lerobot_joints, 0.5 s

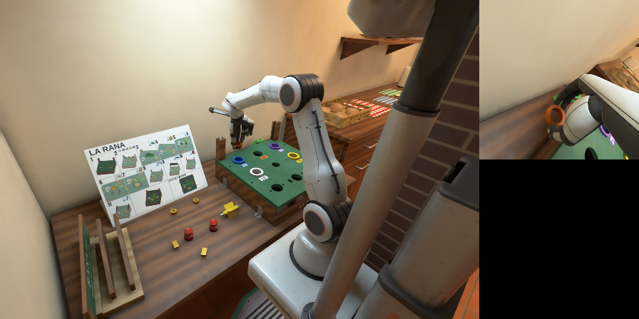R joints 10 28 89 -55 52 62, 726 -204 120, 1 0 -100, 50 -87 1, 50, tips 21 29 176, 34 101 178, 9 100 178, -14 60 80, -31 59 72. Torso joints 386. Base. Camera -142 527 705, 64 -56 -52, -63 -77 5
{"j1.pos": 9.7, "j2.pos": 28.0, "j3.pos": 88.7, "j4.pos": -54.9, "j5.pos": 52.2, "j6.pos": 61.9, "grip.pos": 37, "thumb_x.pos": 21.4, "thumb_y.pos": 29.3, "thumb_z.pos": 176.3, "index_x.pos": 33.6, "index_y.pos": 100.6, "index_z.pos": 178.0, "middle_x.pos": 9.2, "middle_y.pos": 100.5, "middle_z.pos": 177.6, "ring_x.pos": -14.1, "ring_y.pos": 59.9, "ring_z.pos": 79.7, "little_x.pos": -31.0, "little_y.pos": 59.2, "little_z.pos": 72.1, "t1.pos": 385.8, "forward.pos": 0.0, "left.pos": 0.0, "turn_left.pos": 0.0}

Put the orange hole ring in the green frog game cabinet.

{"j1.pos": 13.8, "j2.pos": 11.3, "j3.pos": 106.3, "j4.pos": -53.3, "j5.pos": 48.8, "j6.pos": 59.5, "grip.pos": 26, "thumb_x.pos": 23.3, "thumb_y.pos": 54.4, "thumb_z.pos": 170.6, "index_x.pos": 31.8, "index_y.pos": 86.6, "index_z.pos": 175.0, "middle_x.pos": 8.9, "middle_y.pos": 89.3, "middle_z.pos": 173.8, "ring_x.pos": -14.3, "ring_y.pos": 60.3, "ring_z.pos": 79.3, "little_x.pos": -30.3, "little_y.pos": 58.9, "little_z.pos": 72.8, "t1.pos": 385.7, "forward.pos": 0.2, "left.pos": 0.0, "turn_left.pos": 0.0}
